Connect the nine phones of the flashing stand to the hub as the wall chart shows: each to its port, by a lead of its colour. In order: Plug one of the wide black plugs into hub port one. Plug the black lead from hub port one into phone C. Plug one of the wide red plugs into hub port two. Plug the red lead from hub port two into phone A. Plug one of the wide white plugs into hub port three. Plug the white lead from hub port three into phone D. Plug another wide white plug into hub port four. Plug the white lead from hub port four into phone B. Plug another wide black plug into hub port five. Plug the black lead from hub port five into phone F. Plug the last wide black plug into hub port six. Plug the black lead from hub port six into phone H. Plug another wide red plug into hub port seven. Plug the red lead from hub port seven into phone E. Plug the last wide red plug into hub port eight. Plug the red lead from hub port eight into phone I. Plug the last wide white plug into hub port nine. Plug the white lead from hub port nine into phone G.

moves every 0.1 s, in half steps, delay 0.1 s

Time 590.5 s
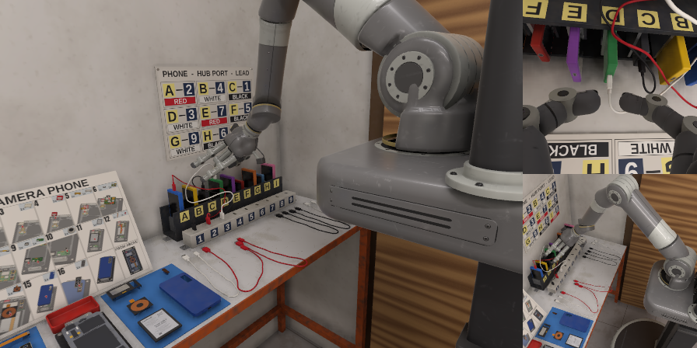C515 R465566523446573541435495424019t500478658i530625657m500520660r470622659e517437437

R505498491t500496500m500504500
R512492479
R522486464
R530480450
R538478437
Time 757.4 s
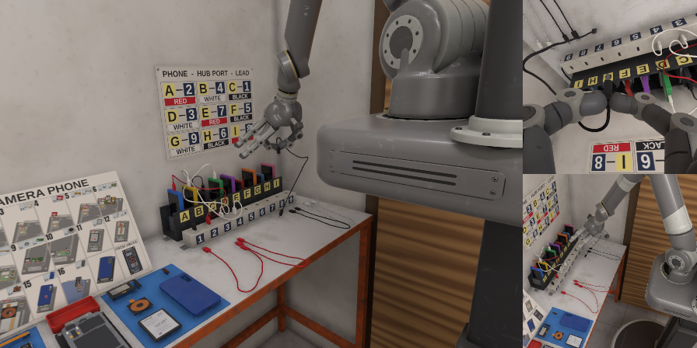C515 R508550506483589542407500464001t500485657i530626656m500509659r470623658e539406426

R454586519528490512500
R459580522522488511500
R462574521513482510500e519580577
R468564523502476508500
R475552522495474504500
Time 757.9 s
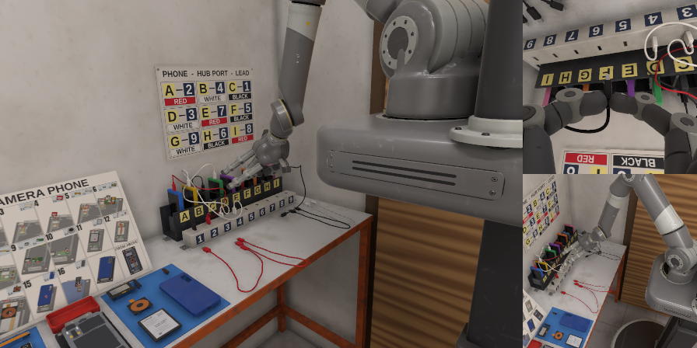C515 R494573512470578555412499453001t500485657i530626656m500509659r470623658e537426448

R486530515496482502500
hold
hold
hold
hold
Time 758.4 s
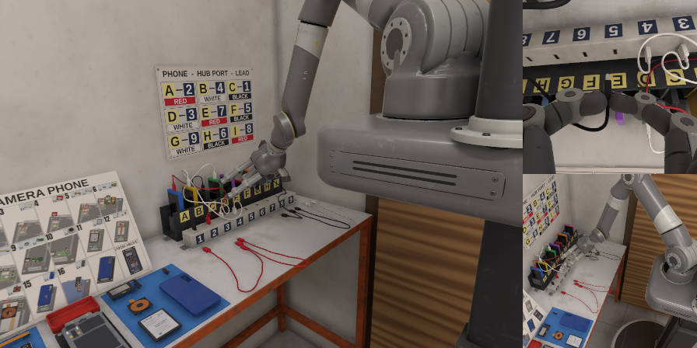C515 R491580515462578549418496443001t500485657i530626656m500509659r470623658e543435455

hold
hold
R487520511495488501500
R474540524492480502500
R474546531493484500500
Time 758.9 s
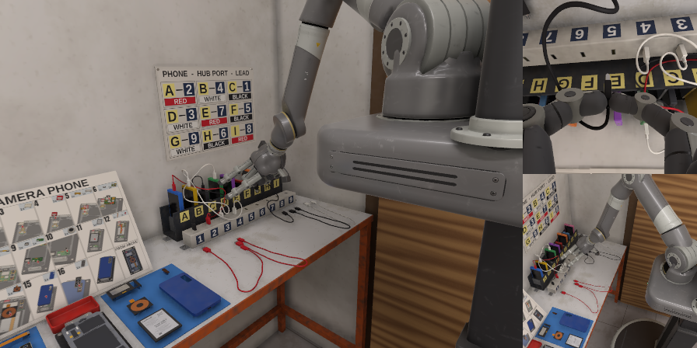C515 R489582516460579547420495440001t500485657i530626656m500509659r470623658e546437457

R471540529495488501500
R469534524
R475532522
R480530518
R486524512
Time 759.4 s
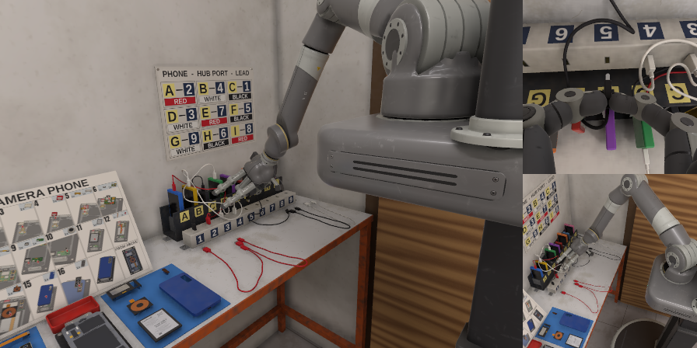C515 R481593523455580539426492433001t500485657i530626656m500509659r470623658e548451464

R494514506
R496508502
R499504502
hold
R500500500
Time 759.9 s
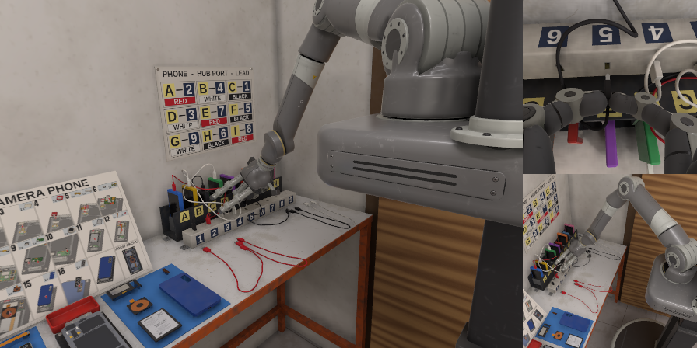C515 R479597525455580539426492433001t500485657i530626656m500509659r470623658e547456466

hold
hold
hold
hold
hold
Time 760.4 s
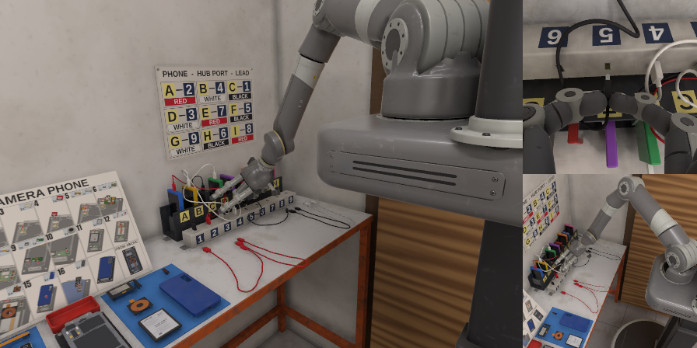C515 R479597525455580540426492433001t500485657i530626656m500509659r470623658e547456466

hold
hold
hold
hold
hold
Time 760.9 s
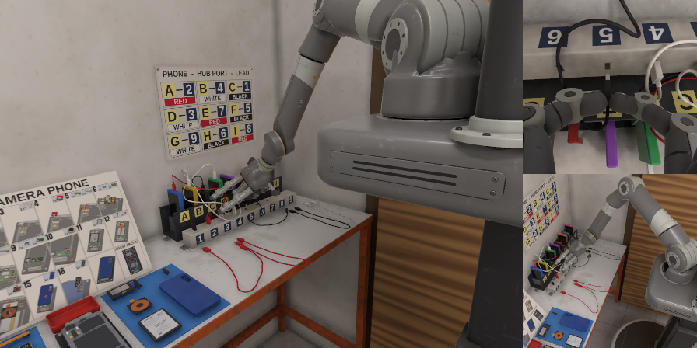C515 R479597525455580540426492433001t500485657i530626656m500509659r470623658e547456466

hold
hold
hold
hold
hold
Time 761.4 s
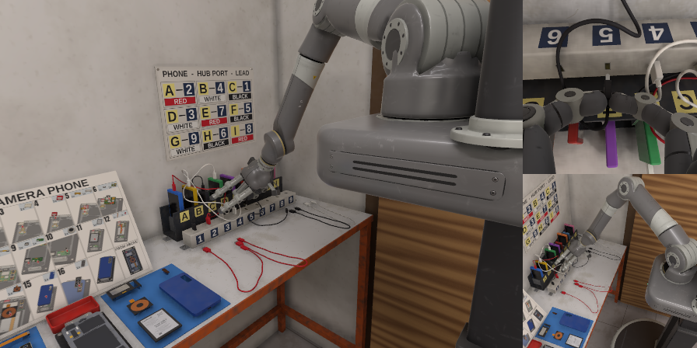C515 R479597525455580540426492433001t500485657i530626656m500509659r470623658e547456466

hold
hold
R498504499
R498506499
R499508502
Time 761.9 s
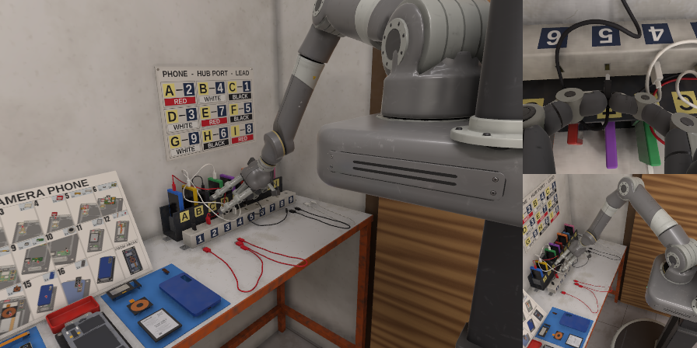C515 R479598525455580540426492433001t500485657i530626656m500509659r470623658e546456466

R499510502
R498512499
R498510499
hold
hold
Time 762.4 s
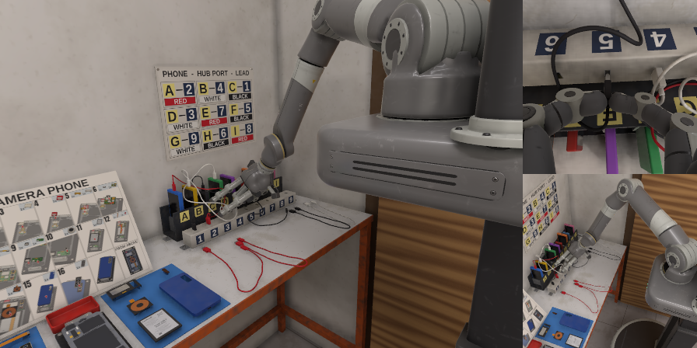C515 R479600525455580539426491433001t500485657i530626656m500509659r470623658e546458466

hold
R501502498
R502502497
R502502497
R502502497
R502502497
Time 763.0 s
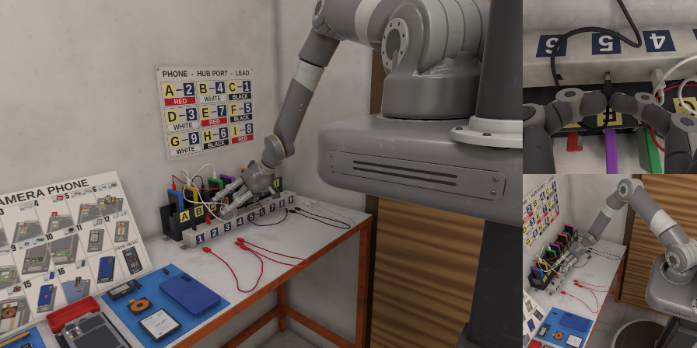C515 R479600525455580539426491433001t500485657i530626656m500509659r470623658e546458466

R503502495
hold
R502502497
hold
R501504498
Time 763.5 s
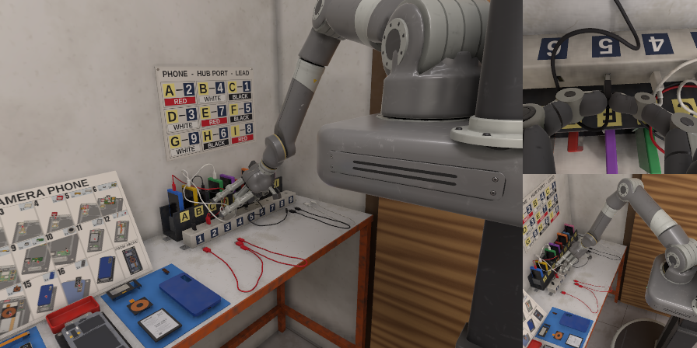C515 R480600524455580540426491433001t500485657i530626656m500509659r470623658e546458466

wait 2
R500506500
R500508500
R500510500
R500512500
R499514497
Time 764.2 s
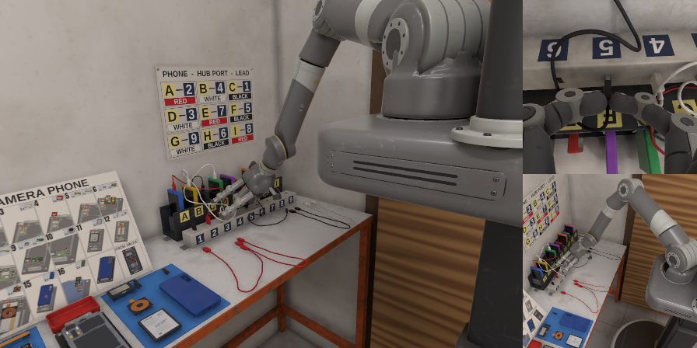C515 R480601524455580540426492433001t500485657i530626656m500509659r470623658e547458466

R499516497
R499518497
R498520499
hold
Ri500501499r500503497
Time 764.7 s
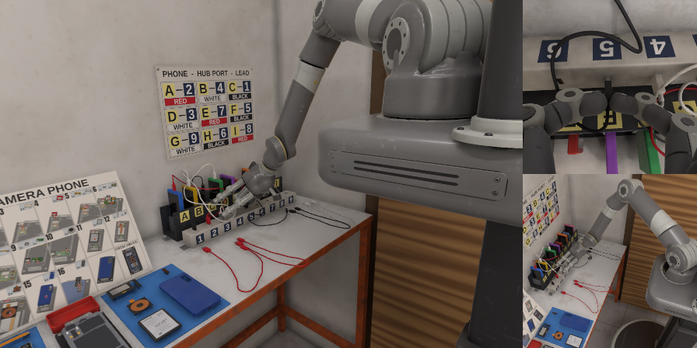C515 R480601524455580540427492433001t500485657i530626656m500510659r470623658e546459467

hold
hold
hold
hold
R499520497
R499522497
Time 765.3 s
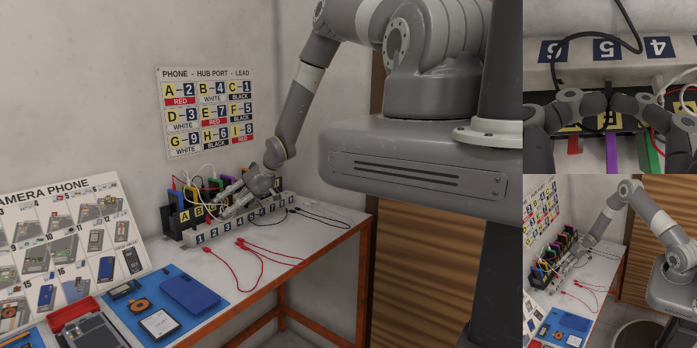C515 R480601524455580540427492433001t500485656i530627655m500510659r470626655e546459467

R499524497
hold
hold
R498522499498492499500
R498522499498486499500
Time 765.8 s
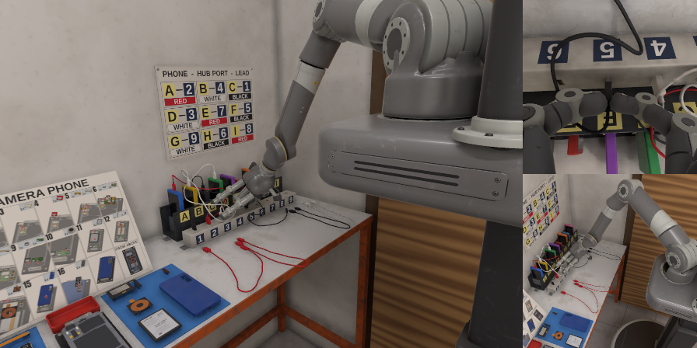C515 R480601524454580540427492432001t500485656i530627655m500510658r470626655e546459467

R499520497498498499500
R499514497498514499500
R498512496498522499500e450494491
R498512496500520500500e454496491
R499514497500504500500
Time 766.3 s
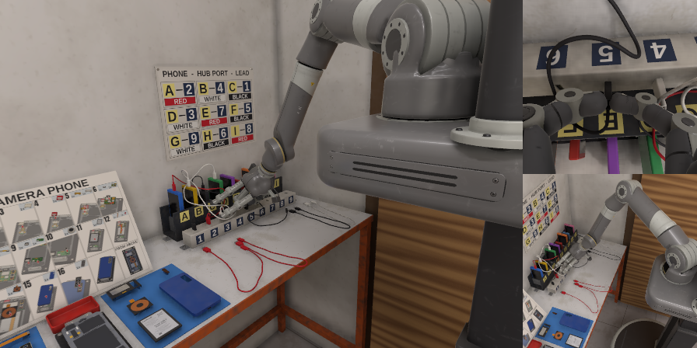C515 R480603524457580541423491436001t500485656i530627655m500510659r470626655e545460467

R499514497500488500500
R501512498498490499500
hold
hold
R499512497500500500500
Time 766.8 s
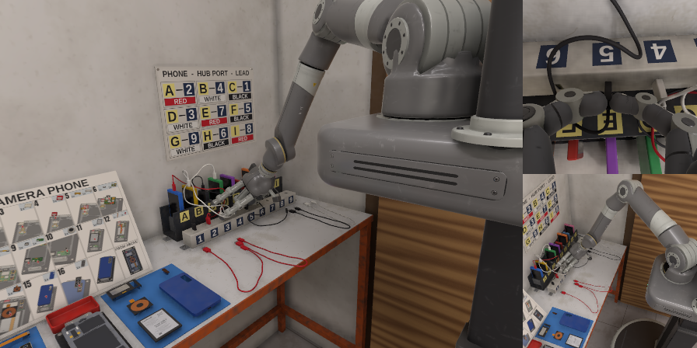C515 R480603524455580540426492433001t500485656i530627655m500510659r470626655e546460467

Rt500496502i500498502m500499499r500498501
R499508497t500493502m500511502
R499502497t500492502m500513502r500499501
R500500500t500493502m500514502
Rt500498500m500510501
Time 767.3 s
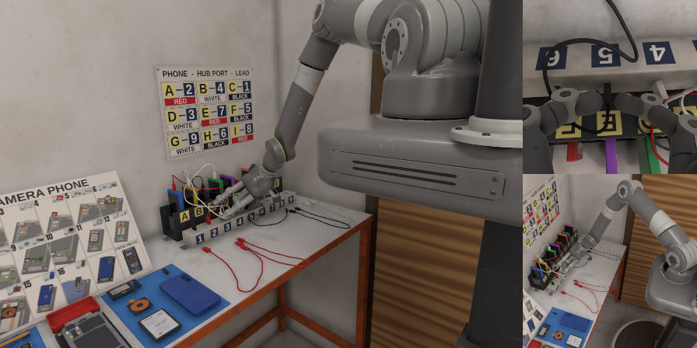C515 R480603524455580539426491433015t500479658i530625657m500517660r470625656e547460467

Rt500501500m500507501
hold
Rm500503501
Rm500502501
Rt500499500
R502498497
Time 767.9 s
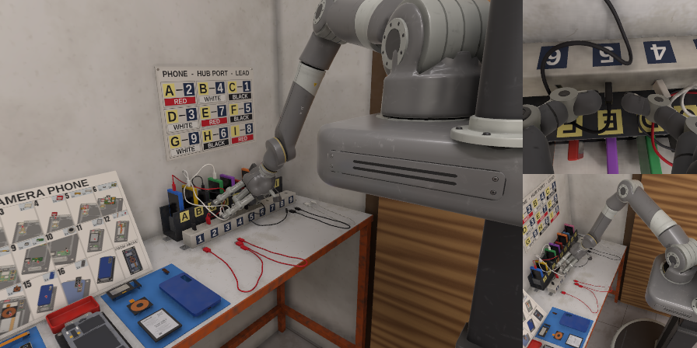C515 R480603524455580539426491433020t500479658i530625657m500523660r470625657e547460467

R506496494m500501501
R512490488
R519484481m500500501
R526476476
R534474471m500498500
